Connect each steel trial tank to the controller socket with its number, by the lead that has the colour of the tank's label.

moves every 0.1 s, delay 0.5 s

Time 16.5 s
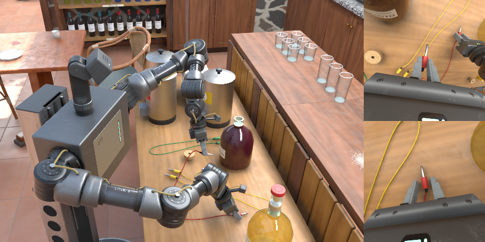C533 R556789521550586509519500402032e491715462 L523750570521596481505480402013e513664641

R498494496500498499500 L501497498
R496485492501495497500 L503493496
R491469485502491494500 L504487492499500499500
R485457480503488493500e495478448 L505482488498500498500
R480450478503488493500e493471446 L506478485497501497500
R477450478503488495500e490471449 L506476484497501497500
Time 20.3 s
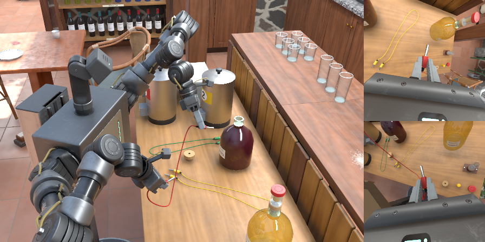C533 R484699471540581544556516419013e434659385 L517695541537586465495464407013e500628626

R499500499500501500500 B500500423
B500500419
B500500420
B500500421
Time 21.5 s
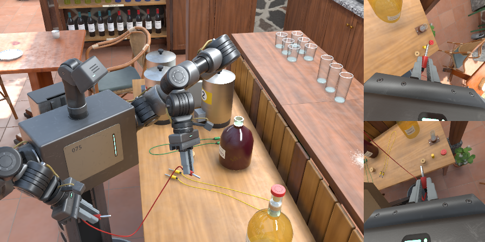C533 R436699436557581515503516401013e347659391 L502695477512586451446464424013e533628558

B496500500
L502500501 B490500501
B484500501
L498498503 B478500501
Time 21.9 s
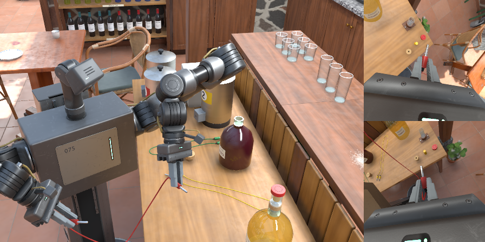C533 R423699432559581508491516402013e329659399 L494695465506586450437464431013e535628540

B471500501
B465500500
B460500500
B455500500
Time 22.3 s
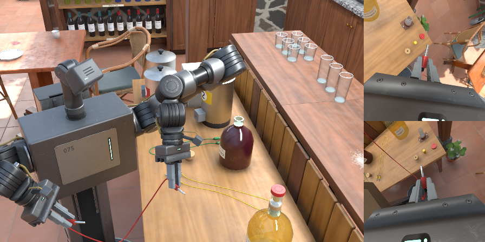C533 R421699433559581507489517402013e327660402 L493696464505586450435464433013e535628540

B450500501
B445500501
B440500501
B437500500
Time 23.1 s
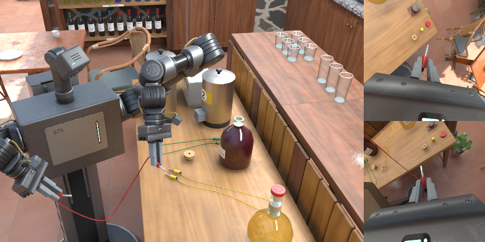C533 R404699460559581507489516402013e310660428 L476695492505586450435464433013e518628568

B424500501
B423500501
B423500501
B423500500
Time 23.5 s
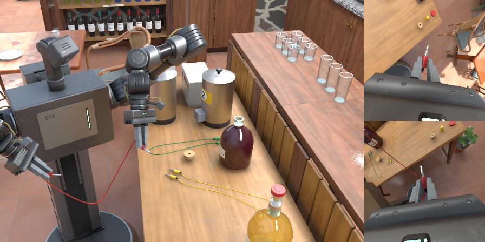C533 R390699484559581507489516402013e296660452 L461695515505586450435464432013e504628591

B424500500
B425500501
B425500501
B428500501
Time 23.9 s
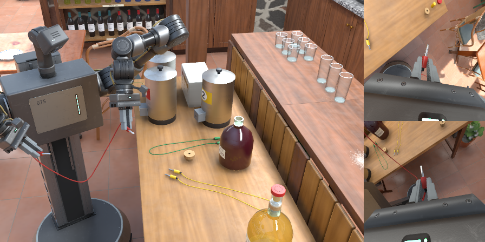C533 R374699511559581507490516402013e280660478 L445695542505586450436464432013e487628618

B431500500
B435500500
B438500500
B442500501
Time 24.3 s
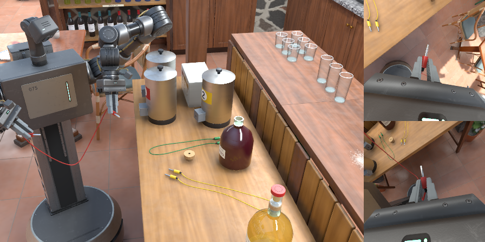C533 R357699538559581507490516402013e263660505 L428695569505586450436464432013e470628645

B446500501
B451500501
B457500500
B462500500
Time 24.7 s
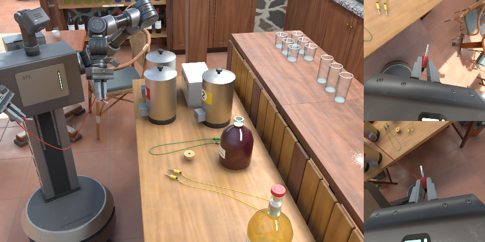C533 R341699563559581507490516402013e248660530 L413695594505586450436464432013e455628670

B468500500
B474500500
B480500500
B486500500
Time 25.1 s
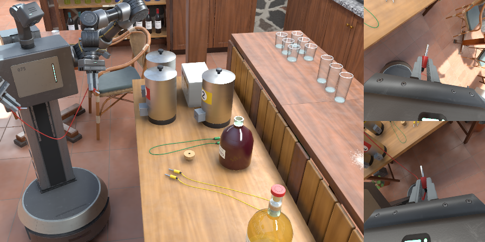C533 R329699582559581507490516402013e236660549 L401695614505586449436464432013e443628689

B493500500
B498500502
B500500507
B500500516
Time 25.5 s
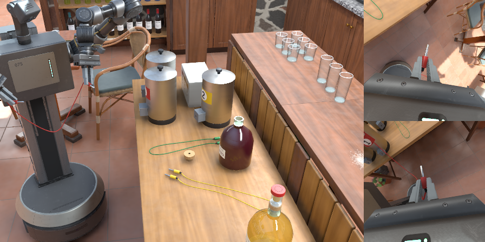C533 R323699593559581507490516402013e229660560 L394695624505586450436464432013e435628701

B500500525
B500500534
L501500502 B500500542
R501500500 B500500550
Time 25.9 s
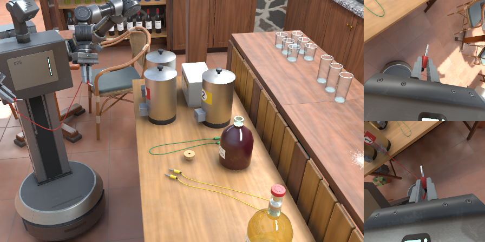C533 R320699597559581507490516402013e227660564 L391695629505586450436464432013e433628705

R501500500 B500500557
B500500562
B500500568
L500499501 B500500573
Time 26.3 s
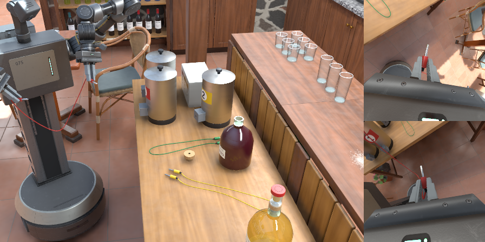C533 R327699598558581511497516401013e236660559 L396695635509586450441464428013e432628713

R501500501 B500500577
B500500582
L500500501 B500500584
B500500586
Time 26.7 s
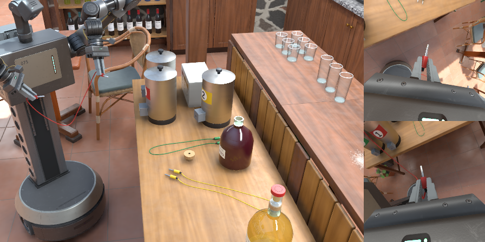C533 R342699604556581521512516402013e259660551 L405695651516586452453464419013e429629734

L500500501 B500500587
B500500588
B500500585
B500500583
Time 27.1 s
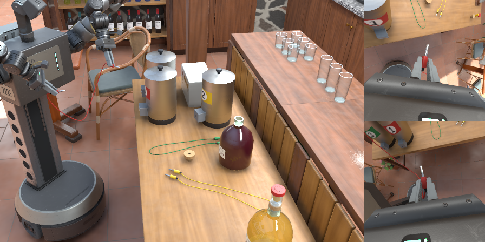C533 R363699616550581532534516407013e293659546 L413695675526586457472464411013e417629762

B500500582
B500500578
B500500573
B500500568
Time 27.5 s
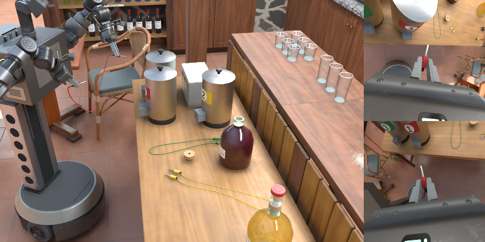C533 R379699632541581542553516417013e331659549 L415695701535586464492464407013e398629790

B500500562
B500500555
L500500499 B500500548
B500500540
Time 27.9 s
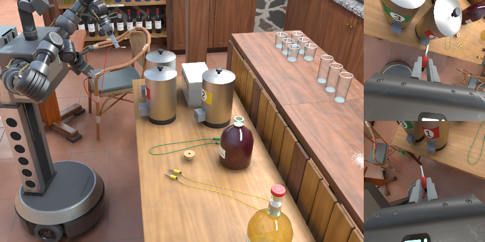C533 R394699656529581552573516434013e365659561 L410695732544586474517464408013e374629811

R500500498 B500500532
L500499499 B500500524
L500499498 B500500516
R499499499 B500500507
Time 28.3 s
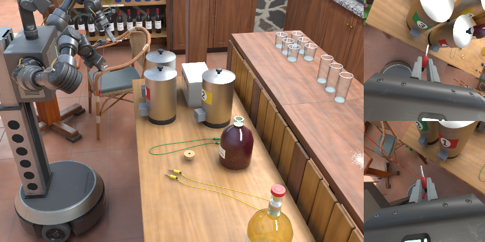C533 R400699674519581556584516448013e389659575 L402695752548586483533464413013e352629822

hold
hold
hold
R500500500 L500500500
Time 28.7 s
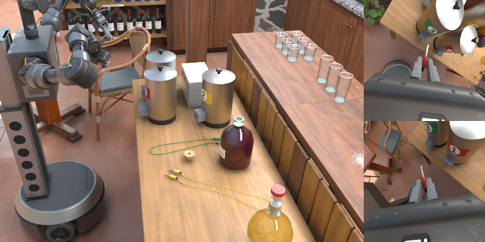C533 R402699684513581558589516457013e401660584 L397695762549586487542464416013e340629827

hold
hold
hold
R503506510501502502500 L502507501
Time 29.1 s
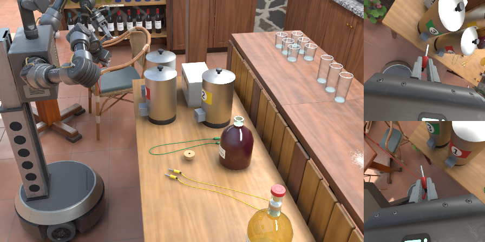C533 R402699685512581558589516458013e402660586 L396695763549586488543464417013e338629827

R507513522501504504500 L505516503501500501500
R511523536502507506500 L509526505501499501500
R514530543502510507500 L512532507501499501500
R515536545503512508500 L512535507501499501500
R516538542502513507500 L510534508501499501500
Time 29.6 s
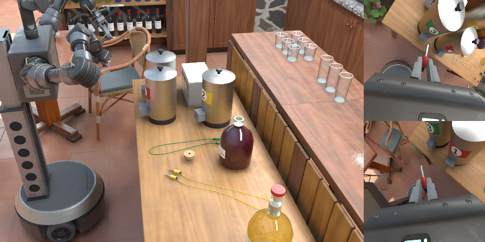C533 R402699685513581558589516458013e402660585 L396695762549586488543464417013e338628827

R515541538502514506500 L508534508501499501500e517517502
R515545533501514505500 L507534509501499501500
R516549527501515504500e515530533 L506535510501499501500
R517553520501516504500e511533529 L505535511502499501500
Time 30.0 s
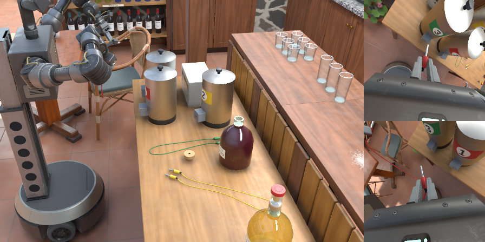C533 R407709699512580558582525449013e411663598 L400706764548587490544466417013e344633827

R515556511501518503500 L503535512502498502500
R512557502501518503500 L501534512
R510557491501519502500 L499534513502498502500
R508556482501519502500 L497534513
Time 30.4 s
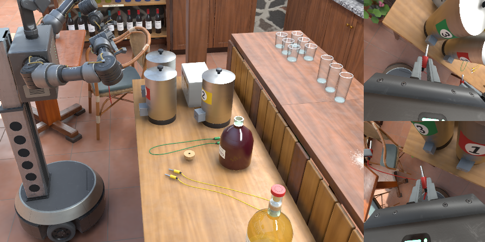C533 R413726714515580557569533436013e420673615 L403720768547588492546468417013e352640828

R506551472500520501500 L495534514502498501500
R504545465500520500500 L493533514502498502500e505522507
R503536464499518499500 L491533515502499502500e503520506
R503528467498516498500e498506496 L490532514502499502500e502521507
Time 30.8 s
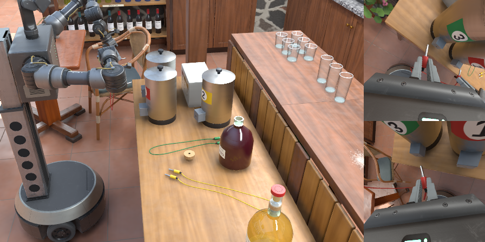C533 R418748717525581553550536422013e424687624 L404734773545589494548471417013e357650831

R504519476498512498500e501494504 L490527512502499502500
R504511485498509498500e503489510 L492520510
R502505492 L496511506501499501500
R500501497499502500500
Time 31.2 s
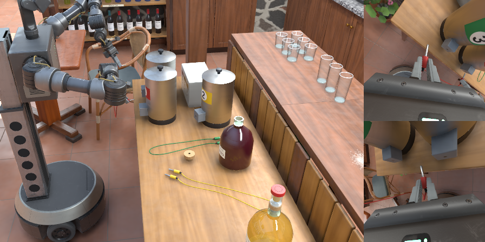C533 R421768706537581546527537411013e423702621 L402748778543590498551474418013e360659833

hold
hold
L499500500
hold
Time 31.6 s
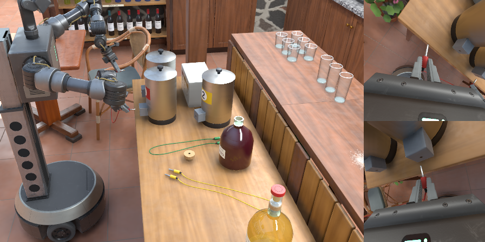C533 R422775698546581537514535407013e423703621 L399758783541591500552477418013e361667836

hold
hold
hold
hold
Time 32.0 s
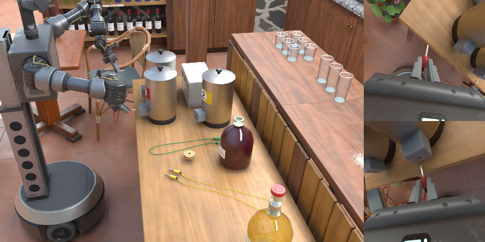C533 R422775697546581536513534407013e423702622 L399758783540591501553478418013e361668836

hold
hold
hold
R504501500
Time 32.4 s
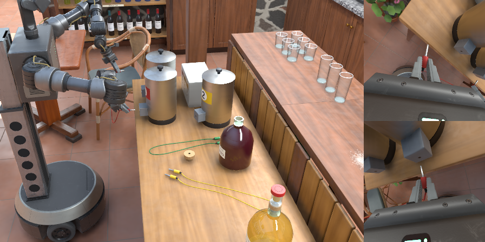C533 R422775697546581536513534407013e423702622 L399758783540591501553478418013e361668836

R508501501500499500500
R510501501
R510501501500499499500
R508501501500499499500
R508500502
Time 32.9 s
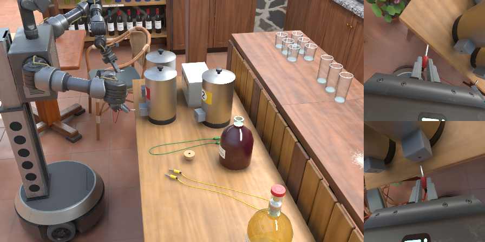C533 R422775697546581536513534407013e423702622 L399758783540591501553478418013e361668836

R508500502
R508500501
R505500500
hold
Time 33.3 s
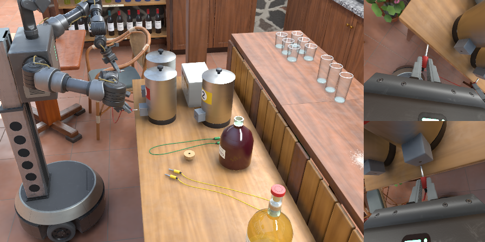C533 R426776698546581537514534407013e422704619 L399758783540591501553478418013e361668836

hold
hold
hold
R505499501
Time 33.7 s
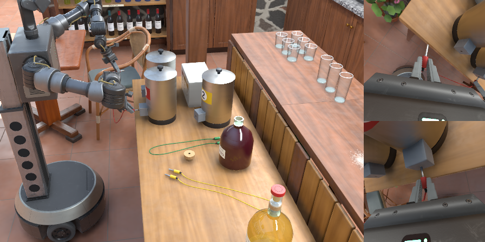C533 R429776698546581537515534407013e422705617 L399758783540591501553478418013e361668836

R510499501
R514500502
R515500502
R517500502
R520499503
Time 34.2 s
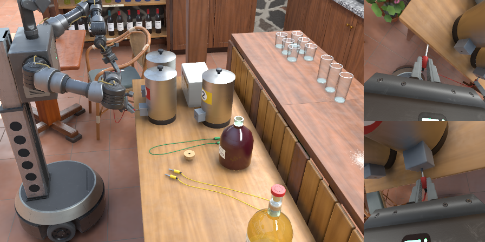C533 R429776698546581537515534407013e422705617 L399758783540591501553478418013e361668836

R517500502
hold
R505499500
R498499499
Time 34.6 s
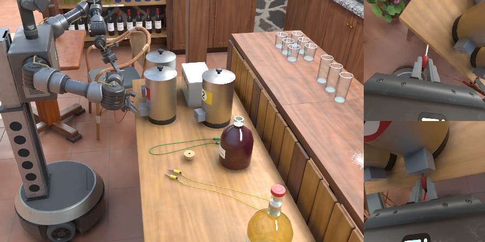C533 R433776699545581537515534407013e421705615 L398758783540591501553478418013e361668836

R497499499
hold
R497499500
hold
